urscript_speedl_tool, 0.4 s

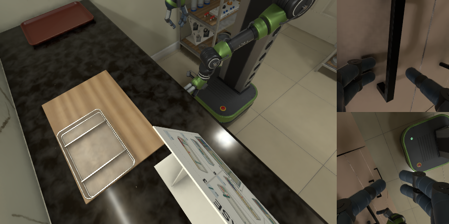R 14 483 779, 7 100 3, 92 -8 38, 19, tips 0 -19 145, 12 18 147, -12 18 146. L 36 693 467, -65 57 -50, 45 82 34, 43, tips 0 28 146, 12 -33 146, -12 -33 146. Base. Camera 773, -5 86 50, 100 6 0

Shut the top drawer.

speedl(in_tool([0.000, 0.000, 0.000, 0.00, 0.00, 0.00]), a=5) # right
rq_move(215) # right
set_thumb([0.000, 0.000, 0.000]) # right
set_index([0.000, 0.000, 0.000]) # right
set_middle([0.000, 0.000, 0.000]) # right
speedl(in_tool([-0.001, 0.022, -0.085, 0.00, 0.00, 0.00]), a=5) # left
rq_move(175) # left
set_thumb([0.000, 0.000, 0.000]) # left
set_index([0.000, 0.026, -0.002]) # left
set_middle([0.000, 0.024, -0.002]) # left
set_base([0.000, 0.000, 0.000])
